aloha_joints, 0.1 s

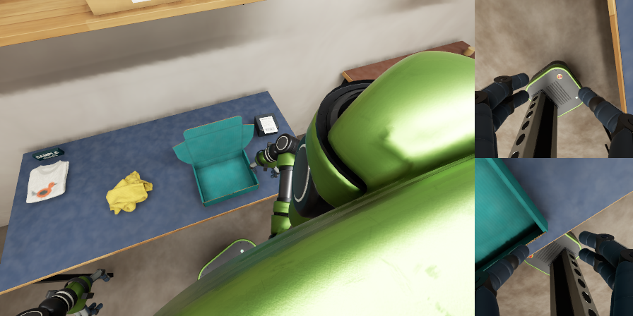R joints 45 -17 120 38 -100 100, 308 -367 176, -5 -2 -100, -73 -68 5, 60, tips 0 -39 146, 12 38 147, -12 38 147. L joints 45 -17 120 38 -100 100, 309 366 175, -4 2 -100, 73 -68 -4, 59, tips 0 39 145, 12 -38 147, -12 -38 147. Torso joints 789. Base. Head -38 60. Camera 81 -42 977, 39 -30 -87, -61 -79 0
[0.791, -0.299, 2.095, 0.667, -1.747, 1.740, 0.47, 0.000, 0.039, 0.145, 0.012, -0.038, 0.147, -0.012, -0.038, 0.147, 0.790, -0.302, 2.102, 0.662, -1.749, 1.741, 0.47, 0.000, -0.039, 0.146, 0.012, 0.038, 0.147, -0.012, 0.038, 0.147, 0.789, 0.000, 0.000, 0.000, -0.656, 1.056]

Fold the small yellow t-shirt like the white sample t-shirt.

[0.791, -0.298, 2.094, 0.667, -1.748, 1.740, 0.47, 0.000, 0.039, 0.145, 0.012, -0.038, 0.147, -0.012, -0.038, 0.147, 0.788, -0.302, 2.102, 0.661, -1.749, 1.742, 0.48, 0.000, -0.040, 0.145, 0.012, 0.038, 0.147, -0.012, 0.038, 0.147, 0.789, 0.021, 0.050, -0.042, -0.656, 1.056]
